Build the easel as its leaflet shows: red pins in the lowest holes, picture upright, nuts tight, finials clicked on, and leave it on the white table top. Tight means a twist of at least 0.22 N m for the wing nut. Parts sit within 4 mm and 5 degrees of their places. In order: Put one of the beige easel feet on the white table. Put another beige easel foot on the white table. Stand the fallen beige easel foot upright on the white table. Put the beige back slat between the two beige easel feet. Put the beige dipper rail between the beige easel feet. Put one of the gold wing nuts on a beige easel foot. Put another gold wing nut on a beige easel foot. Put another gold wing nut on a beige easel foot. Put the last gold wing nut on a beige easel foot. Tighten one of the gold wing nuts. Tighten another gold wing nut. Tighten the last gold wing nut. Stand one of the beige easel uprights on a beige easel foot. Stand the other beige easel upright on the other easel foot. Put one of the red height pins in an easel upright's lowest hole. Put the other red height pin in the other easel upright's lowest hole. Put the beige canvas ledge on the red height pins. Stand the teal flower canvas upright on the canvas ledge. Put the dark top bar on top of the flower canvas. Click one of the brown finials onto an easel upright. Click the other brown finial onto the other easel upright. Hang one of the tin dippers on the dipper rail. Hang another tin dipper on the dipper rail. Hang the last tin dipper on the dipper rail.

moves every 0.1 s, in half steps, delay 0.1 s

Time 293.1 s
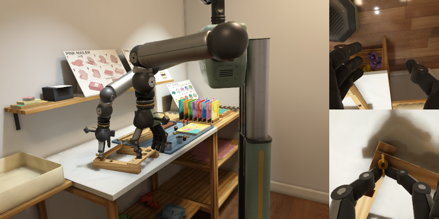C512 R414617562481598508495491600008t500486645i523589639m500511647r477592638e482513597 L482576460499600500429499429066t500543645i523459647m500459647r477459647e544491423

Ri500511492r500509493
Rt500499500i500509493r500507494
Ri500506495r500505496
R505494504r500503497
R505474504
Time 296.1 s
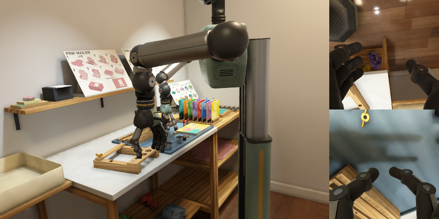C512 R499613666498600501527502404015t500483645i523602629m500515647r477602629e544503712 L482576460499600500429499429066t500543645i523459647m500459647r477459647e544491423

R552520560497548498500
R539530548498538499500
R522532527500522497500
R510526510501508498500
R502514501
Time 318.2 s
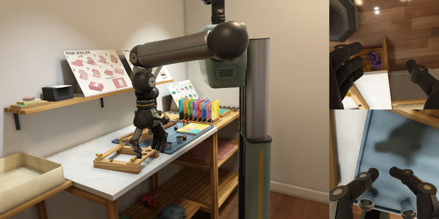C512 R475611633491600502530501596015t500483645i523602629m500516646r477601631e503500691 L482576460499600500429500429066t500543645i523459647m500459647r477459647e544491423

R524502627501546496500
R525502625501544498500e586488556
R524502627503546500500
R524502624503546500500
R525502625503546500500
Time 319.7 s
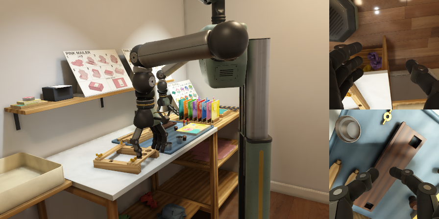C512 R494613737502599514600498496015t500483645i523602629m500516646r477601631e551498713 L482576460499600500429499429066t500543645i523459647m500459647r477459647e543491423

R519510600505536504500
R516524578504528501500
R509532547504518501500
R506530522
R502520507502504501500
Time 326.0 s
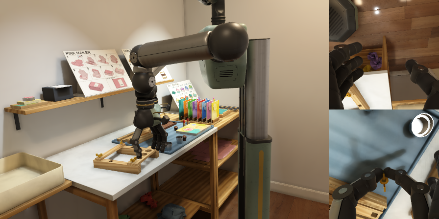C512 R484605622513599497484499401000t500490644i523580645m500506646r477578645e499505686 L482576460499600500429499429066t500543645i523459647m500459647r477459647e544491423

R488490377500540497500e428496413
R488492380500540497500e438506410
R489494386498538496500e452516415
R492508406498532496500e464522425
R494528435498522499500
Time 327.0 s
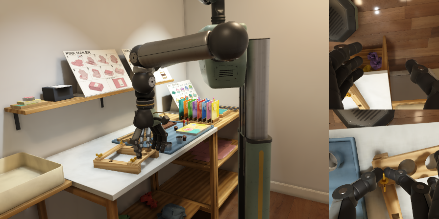C512 R480612584515598491445501416000t500490644i523580645m500506646r477578645e482513658 L482576460499600500429499429066t500543645i523459647m500459647r477459647e544491423

hold
hold
R500500503
R502500504
R504500505
hold
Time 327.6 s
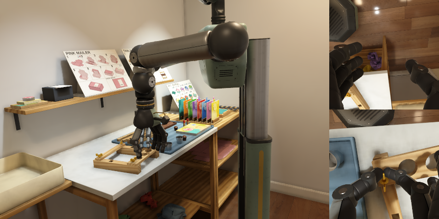C512 R480612585515598491445500416000t500490644i523580645m500506646r477578645e482513658 L482576460499600500429500429066t500543645i523459647m500459647r477459647e544491423

hold
hold
R503504502498500506500
R503510502496500512500
R505514504495502514500
R505514504496502512500t500508497i500499500m500490496
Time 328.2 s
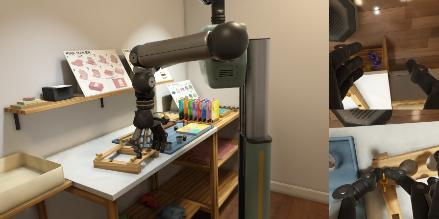C512 R480613585511599489446497416000t500490644i523580645m500506646r477578645e483514660 L482576460499600500429500429066t500543645i523459647m500459647r477459647e544491423

R503512502
R502512501
hold
hold
hold
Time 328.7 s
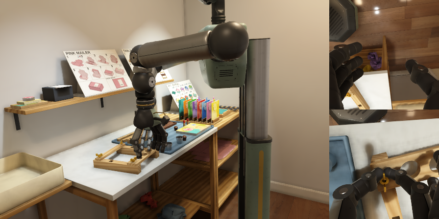C512 R480616585506599488445493417000t500491644i523579645m500506646r477578645e484516661 L482576460499600500429499429066t500543645i523459647m500459647r477459647e544491423

Rt500505498i500499500m500492497
Rt500502499m500497499
Rt500499500i500501500m500501500
Ri500501500
Rt500499500m500501500
Rt500499500m500501500
Rt500497500m500503500
Rt500493500i500508496m500507500r500508496
Ri500514492r500514492
Rt500497500i500516490r500516491
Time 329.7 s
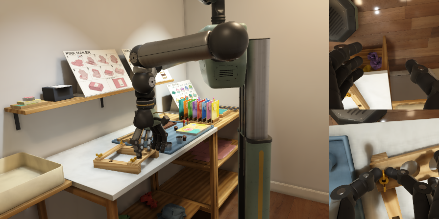C512 R480616585506599488445493417007t500486645i523581644m500511646r477580644e484516661 L482576460499600500429499429066t500543645i523459647m500459647r477459647e544491423

R503496502i500513491r500513491
R502474504i500510492r500511492
R497452513500496500500i500507494r500504496
R486444545500486503500r500507494
R472444579502478504500i500503498r500504496e519446560
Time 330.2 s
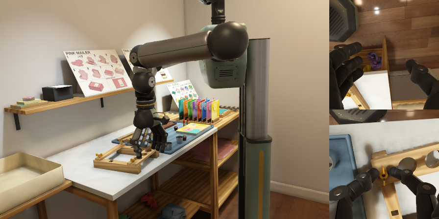C512 R479610587506599488447493415015t500483645i523601630m500515647r477597634e485510666 L482576460499600500429500429066t500543645i523459647m500459647r477459647e544491423

R462446602502472504500e529438570
R459450612502468504500r500503498
R464450616502464504500
R470450618502462504500
R480452615502460504500
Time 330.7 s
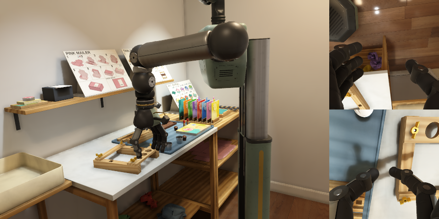C512 R470597613504599490471492405015t500483645i523603629m500515647r477603629e494498682 L482576460499600500429499429066t500543645i523459647m500459647r477459647e544491423

R489454620504456505500
R498454622504454505500e568464557
R505456622504450505500e570456551
R513458621505448506500e575464547
R523460621505446506500e583482546
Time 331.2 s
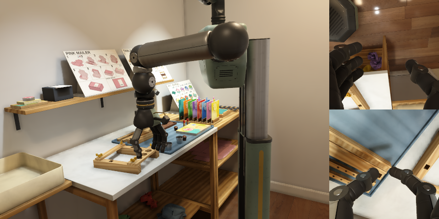C512 R467583649502600495518494402015t500483645i523603629m500515647r477601630e518487702 L482576460499600500429499429066t500543645i523459647m500459647r477459647e544491423

R542468610505444504500
R556474598506444502500
R562482577506452502500
R556488558505462504500
R544492538503472502500
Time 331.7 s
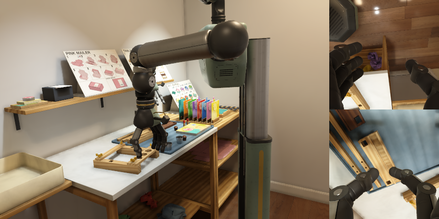C512 R479576675500600499562499421015t500483645i523603629m500515647r477601630e543489712 L482576460499600500429499429066t500543645i523459647m500459647r477459647e544491423

R527496523503482500500
R512498511
hold
R503498500500498500500
hold
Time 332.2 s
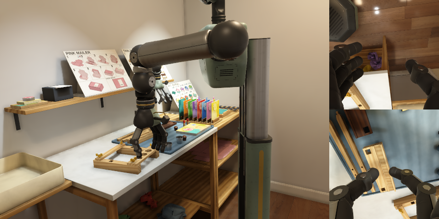C512 R484576680499600500570501429015t500483645i523603629m500515647r477601630e547491713 L482576460499600500429499429066t500543645i523459647m500459647r477459647e543491423

hold
hold
hold
R501500498
hold
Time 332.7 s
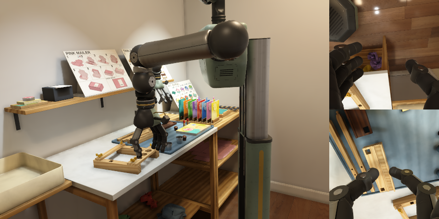C512 R484575680499600500571501429015t500483645i523603629m500515647r477601630e547491713 L482576460499600500429499429066t500543645i523459647m500459647r477459647e543491423

hold
hold
B502503495
B508513481
B517524463
R496498492 B522531453
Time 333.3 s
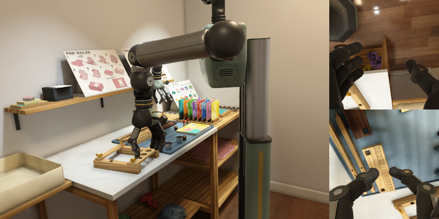C512 R487576681499600500568500426015t500483645i523603629m500515647r477601630e552491709 L477575462499600500427499432066t500543645i523459647m500459647r477459647e531491421

B522530455
B516524465
B508511482
hold
hold
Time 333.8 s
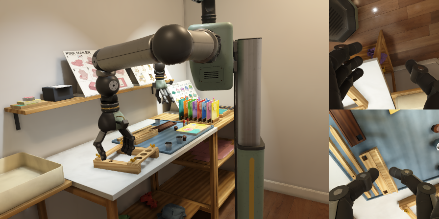C512 R490575677500600501559501419015t500483645i523603629m500515647r477601630e560491701 L453577461500600501419500442066t500543645i523459647m500459647r477459647e510491416

hold
hold
hold
hold
hold
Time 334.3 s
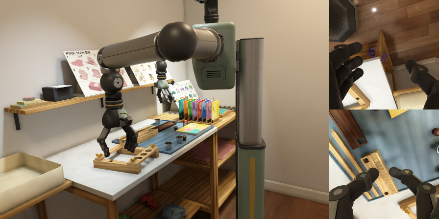C512 R492576679499600500558500419015t500483645i523603629m500515647r477601630e559491702 L455576463499600500419499442066t500543645i523459647m500459647r477459647e509491417

hold
hold
R501504486500488500500 L494502521500492500500t500498500i500501500m500501500r500501500
R494510465500474500500 L481512541500482500500t500495500i500505500m500505500r500505500
R490516444500458500500 L469520567500472500500t500492500i500508500m500508500r500508500
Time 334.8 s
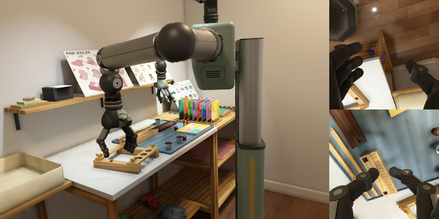C512 R492576677499600500563501423015t500483645i523603629m500515647r477601630e557490702 L454576466499600500421499438065t500542645i523460647m500460647r477460647e505490419

R488518430500446500500 L462522586500464500500t500489500i500511500m500511500r500511500
R488522423500440500500 L458524598500458500500t500488500i500511500m500511500r500511500
R488524417499436502500 L457526603500456500500t500488500i500512500m500512500r500512500
R490522414499434502500e424490485 L457524606502456501500t500488500i500512500m500512500r500512500e406496584
R488522413500434500500 L456524607500454503500t500488500i500511500m500511500r500511500
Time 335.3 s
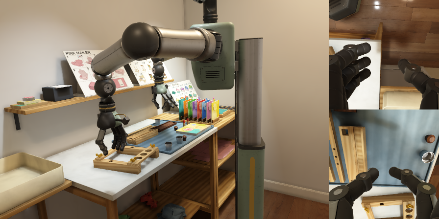C512 R488582659499600500592501460015t500483645i523603629m500515647r477601630e545489700 L444583488500600500445500416038t500529645i523473647m500473647r477473647e484488431

R488522413500434500500 L454526606500454503500t500493498i500504499m500504499r500504499
R488524413497434500500 L454528606502454501500t500499500i500501500m500501500r500501500
R488524413497434500500 L454526606502454501500t500499500i500502500m500502500r500502500
R487522415500436500500e408504455 L455524604502456501500t500496499i500502499m500503499r500503499
R488522413500434500500e407504447 L454526606502454501500t500484494i500509497m500509497r500509497
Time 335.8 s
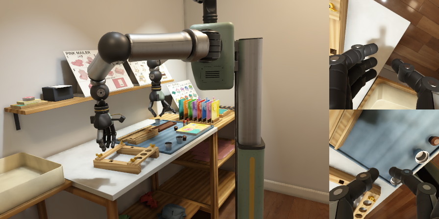C512 R484589633500600499596500528015t500483645i523603629m500515647r477601630e516489690 L429591520499600500489500401019t500520644i523483647m500483647r477483647e460493463

R488524413499434502500e412506440 L454528606500454500500t500499500i500501500m500501500r500501500e460520618
R488524413499434502500 L454526606499454502500t500497499i500502500m500502500r500502500e468510627
R487522415500434500500 L454526606500456503500t500491497i500506499m500506499r500506499e478514627
R488522413500436500500 L458526598500458503500t500504502i500498501m500498501r500498501
R488522413499436502500 L462530586500462503500t500506503
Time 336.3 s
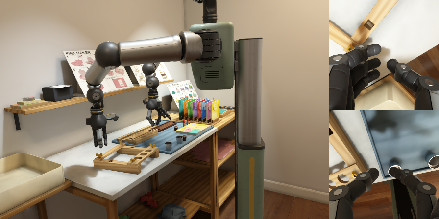C512 R480596610500600500561500579015t500483645i523603629m500515647r477601630e493491671 L416599550500600500532500405003t500509641i523489645m500489645r477489645e453498496

R490526417499438502500 L472538567502472501500
R489528426500444500500 L483542542502482501500
R493536440500456500500 L493536520500490503500
R497542455499468502500 L498526506500496503500
R499538474499482502500 L501514498
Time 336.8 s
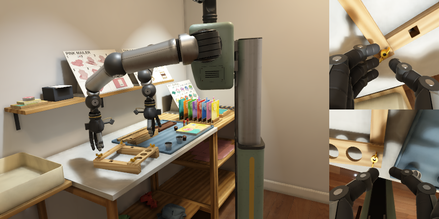C512 R477605590500600499514501599015t500483645i523603629m500515647r477601630e482498653 L410609563499600500550500414014t500517645i523484646m500485646r477485647e455507512

R500528490500492500500
R501514498
hold
hold
hold
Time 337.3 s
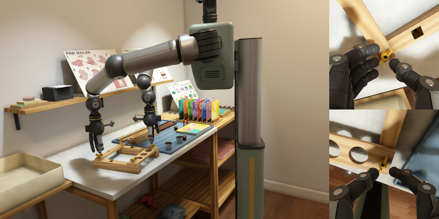C512 R477610588500600499508501600015t500483645i523603629m500515647r477601630e481501651 L410610564499600500550501413015t500517645i523484646m500485646r477485647e455507512

hold
R501498498 L502498497
L501498496
R501498498
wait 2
R498504499 L505504496
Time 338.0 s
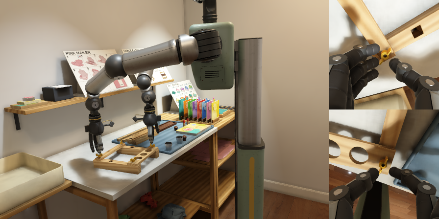C512 R477610588500600499508501600015t500483645i523603629m500515647r477601630e481501651 L410610563499600500550501413015t500517645i523484646m500485646r477485647e455507512

R497510498 L506510495
R498516499 L505516496500498500500
R501518498 L504518498
R501516498 L503514500500500500500
R501510498499506502500 L503508500500508500500
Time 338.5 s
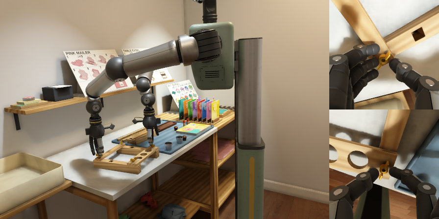C512 R476614587500600499508501600015t500483645i523603629m500515647r477601630e481504650 L410615563499600500551500414015t500517645i523484646m500485646r477485647e456510513

R503504500499540502500 L503504500500540500500
R503500500500576500500 L504500498500576500500
R503498500501592498500e506518505 L504498498500592500500e497476513
R503498500501594498500 L504498498500594500500
R501498498500596500500 L504496498500596500500
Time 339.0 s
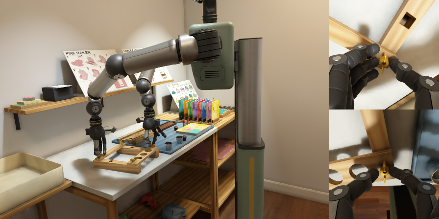C512 R476615587500600499560501580015t500483645i523603629m500515647r477601630e482507652 L411616563499600500496500400015t500517645i523484646m500485646r477485647e455507514

R503500500500596500500 L504498498500596500500
R503500500500598500500 L501498498500596500500e502494511
R503500500500592500500 L504498498498592499500e504504508
R501498498500568500500 L504498498500570500500
R502498497501544498500 L504498498500546500500
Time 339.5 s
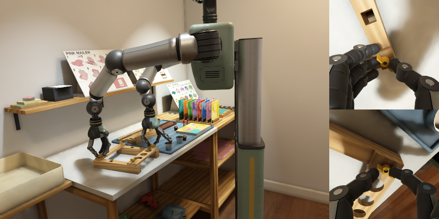C512 R476615587500600499600500501015t500483645i523603629m500516647r477601630e485514655 L411615563499600500418499442015t500517645i523484646m500485647r477485647e455503515

R502498497501534498500 L501498498500534500500e504508505
R501498498500532500500 L502498497500530500500
R501498498500532500500 L502498497500530500500e502508504
R501498498500536500500e496496495 L504498498500536500500
R502498497500558500500e490484493 L504498498500558500500m500501500e502508504
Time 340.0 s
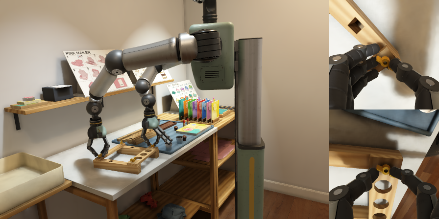C512 R476615587500600499595499469016t500483645i523603629m500516647r477601630e486515654 L411615563499600500404499471016t500518645i523484646m500484647r477485647e455503515

R502498497500582500500 L502498497500582500500
R501498498500592500500e500504500 L502498497500594500500t500499500e502504507
R500498500500596500500t500500501e495492496 L501498498500598500500e502508507
R501498498501598498500 L501500498500596500500
R501498498500584500500 L502498497500582500500
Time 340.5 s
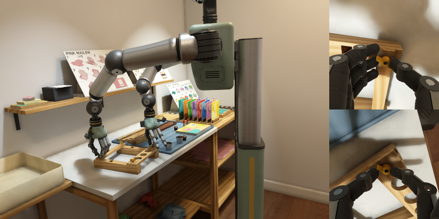C512 R476615587500600499548499412016t500483645i523603629m500517647r477601630e485514654 L411615563499600500410499545016t500518645i523484646m500484647r477485647e455503515

R502494501500510500500m500498499 L504492498500512500500
R502488501500434500500e491474496 L503488500500436500500m500502499
R501486498500398500500t500501499 L503486500500398500500t500498499m500501499
R501484498500390503500t500500499m500499500 L504486498500390500500t500499500
R504486498499392502500m500500501 L503486500500392500500m500499500
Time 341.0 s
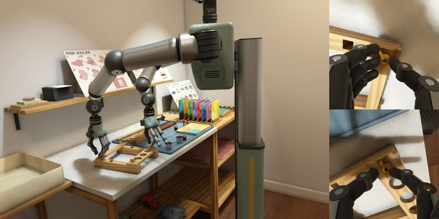C512 R476613587500600499572499430014t500483645i523603629m500515646r477601630e484511654 L411613563499600500401499516014t500517645i523484646m500485646r477485647e455503514

R504486501500392500500 L503486500499392502500
R502492501502392501500 L503490500499392502500t500501500e505518496
R501496498502390501500 L503496500502390501500e502520501
R503498500500392500500 L501498498502392501500
R502498501499392502500 L501498498500392500500
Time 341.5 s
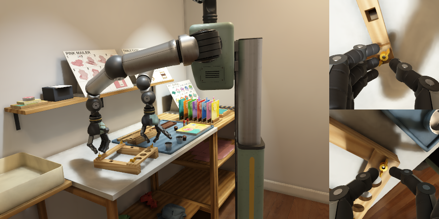C512 R476611587500600499594500535015t500483645i523603629m500515647r477601630e481503651 L411611563499600500443500418015t500517645i523484646m500485646r477485647e455510511

R503498500499392502500 L503498500500392500500
R500498500500392500500 L504498501500392500500
R501498498500392500500 L501498498502392501500
R501498498500392503500 L501498498502392501500
R503502500500392503500 L502500497500392500500
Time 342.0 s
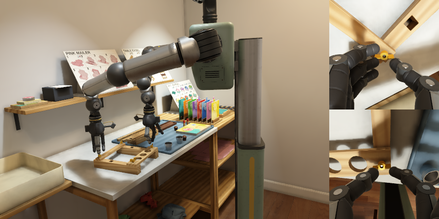C512 R476611587500600499519501598015t500483645i523603629m500515647r477601630e480497649 L410611563499600500541501409015t500518645i523484646m500485646r477485647e457516510

R500504500500394500500 L503502500500394500500
R500510500500414500500e492482481 L502510501500414500500
R500514500500440500500e493492482 L503514500500442500500e507508510
R503514500500488500500 L504514498502490501500
R503512500500536500500 L503510500500536503500
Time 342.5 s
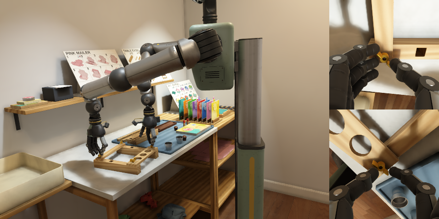C512 R476614587500600499458501591015t500483645i523603629m500515647r477601630e478494645 L410614563499600500586501449015t500518645i523484646m500485646r477485647e458520511

R503508500500576500500 L503506500499574502500
R500502500500600500500 L503500500498598499500t500499500
R502502501500608500500m500500499 L503500500498608499500
R502502501500608500500t500501500 L503500500500608500500
R503500500501608498500e507522510 L503500500500610500500m500500501
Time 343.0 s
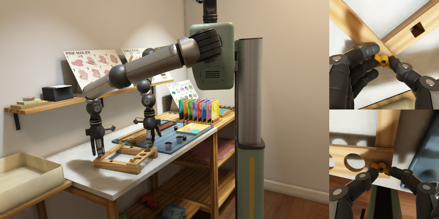C512 R476615587500600499543501590016t500482645i523603629m500515646r477601630e481503650 L410615563499600500516500401016t500518645i523484646m500484646r477485647e457516512

R503500500501608498500 L504500498500608500500
R503500500500610500500 L504498498500608500500
R503500500500610500500 L504498498498610499500m500501500
R503500500501608498500e506518505 L506498499498608499500t500499499e496474515
R502500501501608498500e502508501 L506498499500608500500
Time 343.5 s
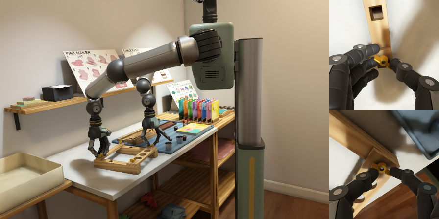C512 R476615587500600499598501520016t500482645i523603629m500516646r477601630e483508652 L411615563499600500431499428016t500518645i523484646m500484647r477485647e456512513

R503498500501608498500 L504498495500608500500m500502499
R503500500500608500500 L504498495500608500500
R503500500500608500500t500501500m500499500 L502498497500608500500
R503500500500610500500t500502500 L503498500498608499500
R503500500501610498500e501504498 L504498498498610499500e502492514
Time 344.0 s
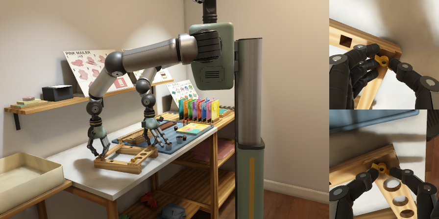C512 R476615587500600499568500427016t500482645i523603629m500516646r477601630e485513654 L411616562499600500402499521015t500517645i523484646m500484647r477485647e455504514

R501498498501600498500e494490495 L502498497500602500500e502504504
R502498497500564500500m500499500 L502498497500564500500
Lt500498500
Rt500501500
R503498500500500500500
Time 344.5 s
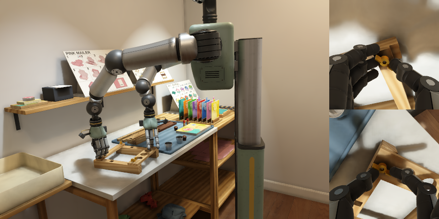C512 R476615587500600499516499401015t500483645i523603629m500516647r477601630e485514654 L411616562499600500431500572015t500517645i523484646m500485647r477485647e455503516

hold
R501498498500492500500 L501498498502492501500
R503494500500454500500m500498500 L503492500503456500500
R504490501502414501500e489472492 L504486498503414500500t500499500
R504488501502396501500t500500499m500499500e487468490 L503484500501396498500m500499500
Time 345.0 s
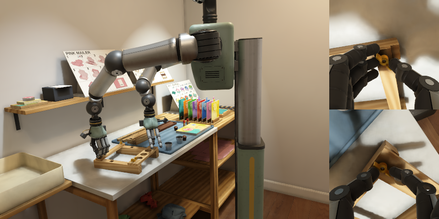C512 R477614587500600500548500412013t500484645i523603629m500515647r477601630e484511653 L411614563499600501411499545013t500516645i523484646m500485646r477485647e455504513

R503486500502392501500t500499500m500501500e489470492 L503486500501392498500t500501500m500499500
R503486500500390500500e490470493 L503486500500390500500
R502486501500392500500e490464493 L503486500498392499500
R502490501500392500500 L503490500498392499500
R502496501500390500500 L503496500500390500500
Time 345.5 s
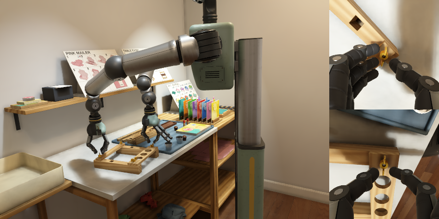C512 R477611588499600500600501495015t500483645i523603629m500516647r477601630e481502651 L411611563500600501415500447015t500517645i523484646m500484646r477485647e455510510

R501500498500390500500 L501498498500390500500
R501498498500392500500 L503498500501394498500
R502498501500392500500e492472484 L503498500500394500500
R502498501500392500500 L501498498500390500500
R501498498500392500500 L503498500500392500500
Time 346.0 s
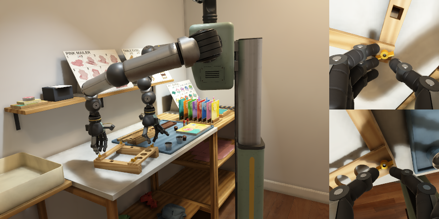C512 R476611588500600500556500583015t500483645i523603629m500516647r477601630e479496648 L410611563500600501501501400015t500517645i523484646m500484646r477485647e457516509

R501498498500392500500 L503498500500392500500
R500500500502392501500e496492492 L502500501500392500500
R500504500502394501500 L503504500501394498500
R500510500500414500500 L503510500501414498500
R501514498500442500500e500516503 L502514497500442500500
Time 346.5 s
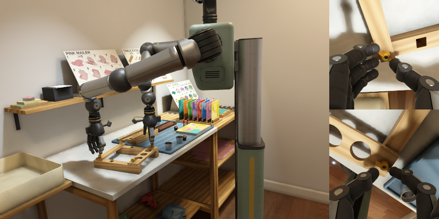C512 R476612588500600500464500593015t500483645i523603629m500516647r477601630e478492644 L410612563500600501582501443015t500517645i523484646m500484646r477485647e458521510

R503514500500490500500e507540513 L503514500499490502500
R504512501500536500500e510542520 L503510500499536502500
R503508502500574500500e509534517 L504506501502574501500
R503504500500598500500e507526513 L503502500502598501500
R501500498500606500500 L500498497500606500500
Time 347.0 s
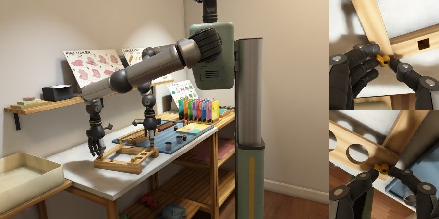C512 R477615588500600500502500600016t500482645i523603629m500516647r477601630e480501648 L411615563500600501555501416016t500518645i523484646m500484646r477485647e458521511

R501500498500610500500 L501498498500610500500
R503500500500608500500 L504500498500610503500
R503500500502610501500 L504498498500610503500t500499500e492476504
R501500498502608501500 L504498498500608500500m500501500
R501500498499608502500t500501499e505512504 L502498497500608500500
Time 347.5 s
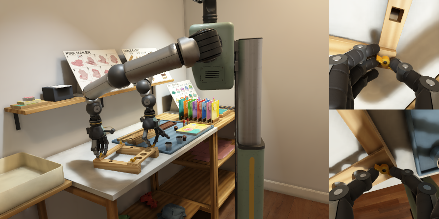C512 R476615588500600500587500550016t500482645i523603629m500516647r477601630e483509652 L411615563500600501456501410016t500518645i523484646m500484647r477485647e457515511

R504500498499608502500m500499499 L504498498500608500500
R502498497500610500500 L504498498500610500500
R502498497500610500500 L504498498502608501500
R501498498500610500500m500499500e508518506 L504498498502610501500
R501498498500608500500t500502499m500496499r500501499 L504498498500608503500
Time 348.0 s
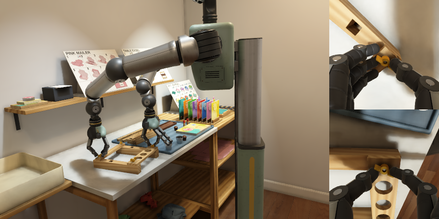C512 R476615587500600500587500451016t500482645i523603629m500516646r477601630e485514654 L411615562500600501400500490016t500518645i523484646m500484647r477485647e455509512

R501498498500608500500t500506498i500497502m500491497r500499501e500500500 L504498498499608502500m500502500
R503498500500608500500t500509497i500494505m500486495r500495504 L502500497500608500500t500498500
R501498498500594500500i500494505m500488495r500492506 L502498497500594500500
R503494500500520500500t500505499i500494505m500493498r500493505 L504492498500518500500t500498499m500501500
R502488501502436501500t500503500i500494505m500498500r500493505 L504488501500436500500
